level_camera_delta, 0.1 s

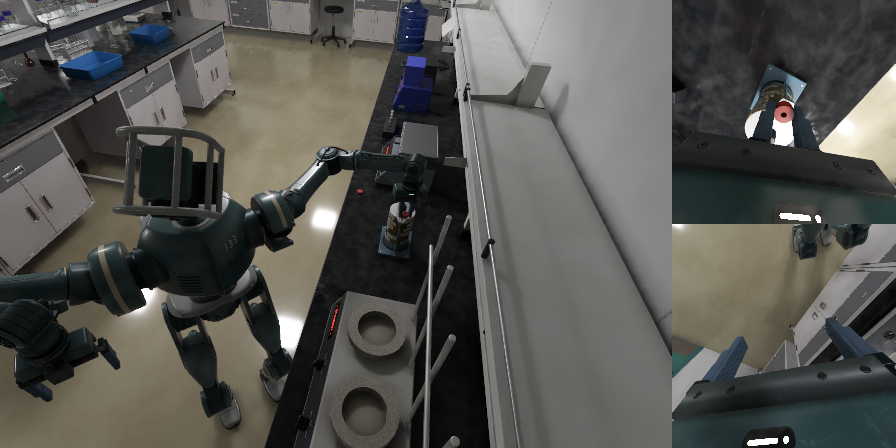R -485 727 296, 0 100 0, 84 0 54, 110. L 286 833 949, 1 100 -1, -100 1 -2, 24. Base. Camera 1070, 3 69 73, 100 -4 0

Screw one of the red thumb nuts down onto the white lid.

R500500500 L496501523501497501477 B500500500
